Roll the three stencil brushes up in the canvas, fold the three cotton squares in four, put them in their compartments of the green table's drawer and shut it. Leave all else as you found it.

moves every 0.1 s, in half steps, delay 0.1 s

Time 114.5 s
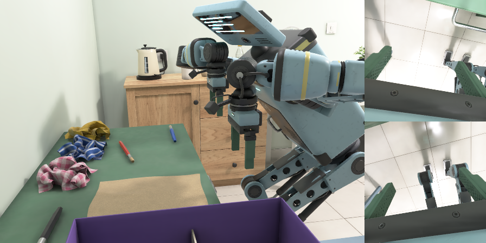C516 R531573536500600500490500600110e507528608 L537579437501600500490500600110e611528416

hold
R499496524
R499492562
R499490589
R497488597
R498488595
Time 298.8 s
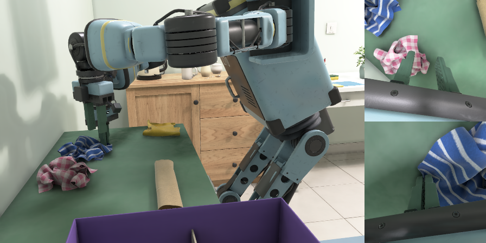C516 R432591503499600500452499412003e470521568 L443561449500600500578500438036e505503403

R500504500500500500500
R500504500500500500504
hold
hold
hold
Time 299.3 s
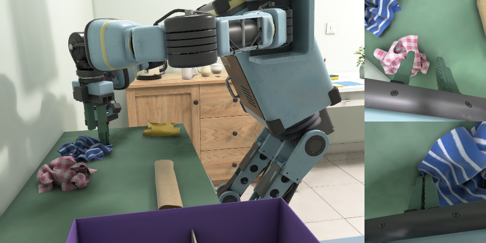C516 R432591503500600500452500412002e470521568 L443561449500600500578500438036e505503403

hold
R506490519
R512478535
R511480545500502500500
R513492548500506498500e488492557
R513500548500506498500
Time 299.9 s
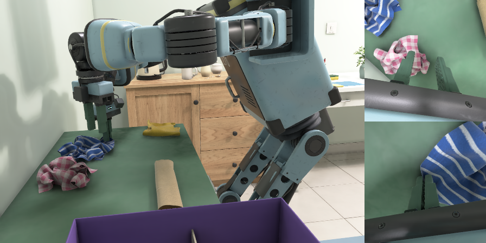C516 R434588509499600500452500412002e468521577 L443561449500600500578500438036e505503403

R513500548500506500500
R515500548500506500500
R515500548500508498500
R513500548500508498500
R513500548500506500500
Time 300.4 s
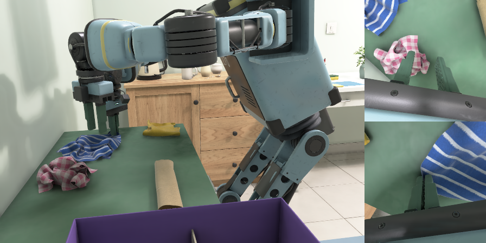C516 R438587522500600500446500416002e466520592 L443561449500600500578500438036e505503403

R513498548500506500500
R512498543500506500500
R507500527
hold
R500500500
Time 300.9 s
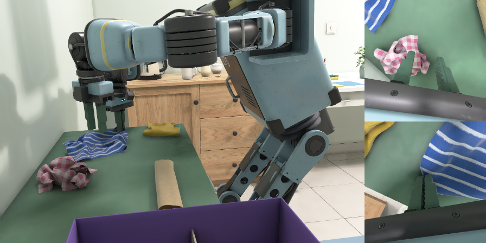C516 R441587533499600500442499419002e468520604 L443561450500600500578500438036e505503403

hold
hold
L509516533500496500500
L519532568500490500500e480510520
L523538583500488500500e473512527
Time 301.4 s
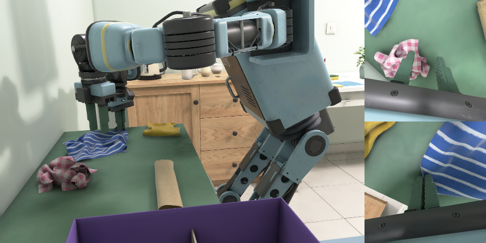C516 R441587533500600500442500419002e468520604 L444563454500600500579500439036e504504404

L522536581500488500500
L522538579500488500500
L524538581500488500500
L524538581500488500500
L520534577500490500500
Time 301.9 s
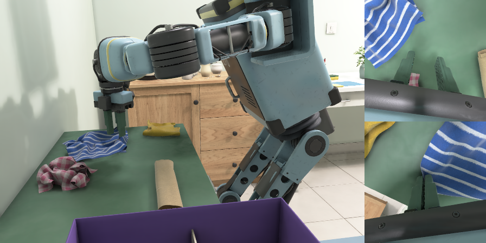C516 R441587533500600500442500419002e467520604 L451573476500600500586500449036e497509413

L513522548
hold
hold
hold
hold
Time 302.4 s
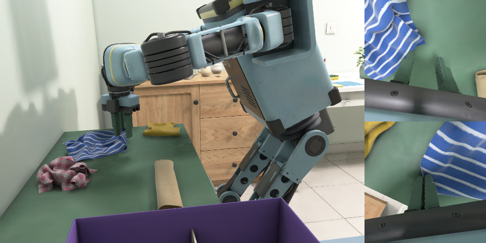C516 R441587533500600500442500419002e467520604 L453577484500600500588500452036e493512419

hold
L506512497500510500500
L511526495500520500500
L515532493500526500500e507506493
L513530495500526500500
L513528495500526500500
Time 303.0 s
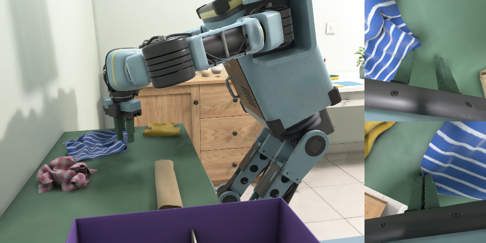C516 R441587533500600500442500419002e468520604 L455582484500600500581500441036e494514418

L512530497500524500500
L506530501500516500500
L498530504
L495520506
L498510502
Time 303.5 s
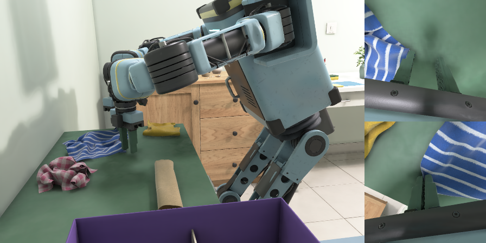C516 R441587533500600500442500419002e468520604 L457590484500600500570500428036e494518419

L500506500
L500506498
hold
hold
L502504498
L516504500
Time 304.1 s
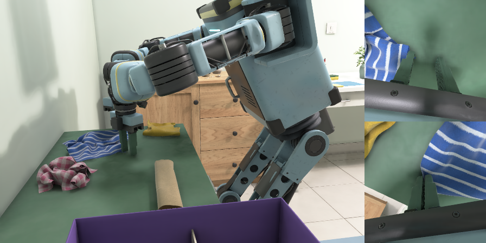C516 R441587533500600500442500419002e468520604 L457591484500600500570500429036e494518419

L530504501
L538504502
L538504502
L538504502
L538504502
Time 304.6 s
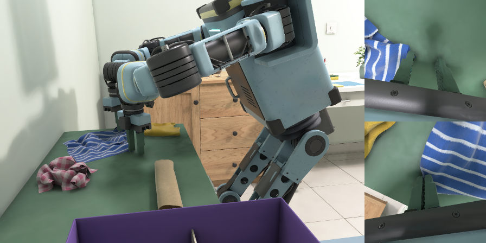C516 R441587533500600500442500419002e468520604 L463591484500600501570501429036e496519416

L540504502
L536504502e505498492
L524504501
hold
hold
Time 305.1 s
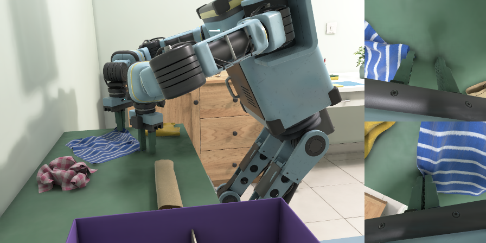C516 R441587533500600500442500419002e468520604 L472591485499600501570501429036e498519414

hold
L502502498
L502486498
L500472498498498500500
L489472507500488500500
L478484514500476500503
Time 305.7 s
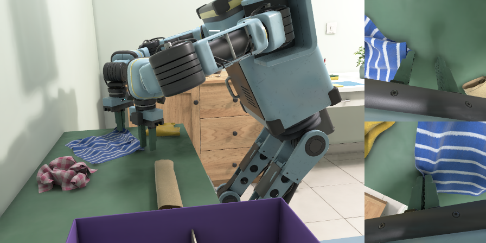C516 R441587533500600500442500419002e468520604 L472587485500600500571500430036e498517414

L472492517500470500500
L470494519500468500500
L470492519500470500500
L472496517500472500503
L481516512500482500500
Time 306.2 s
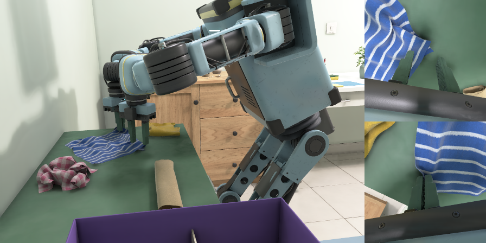C516 R441587533500600500442500419002e468520604 L463585490500600500589500454042e493518420

L489536509
L496532504
L498516500
L500508500
L500508500
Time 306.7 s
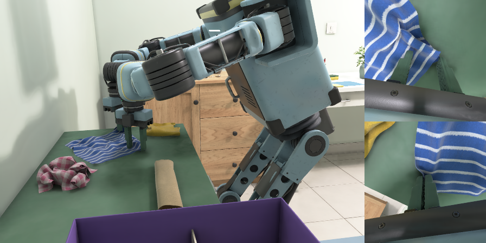C516 R441587533500600500442500419002e468520604 L462591491500600500590500457042e493521422

hold
hold
hold
L498504502500500500508
L494504503500500500516
L491504505
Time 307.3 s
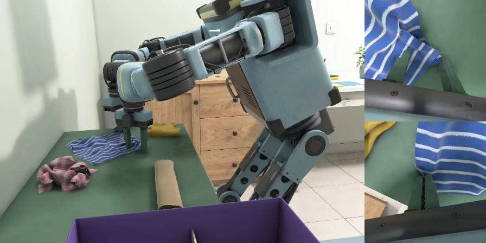C516 R441587533500600500442500419002e468520604 L461591491500600500590500457056e493521422

L492504503500500500508
L492504503
L492504503500500500508e495494506
L490504503
L492504503500500500508
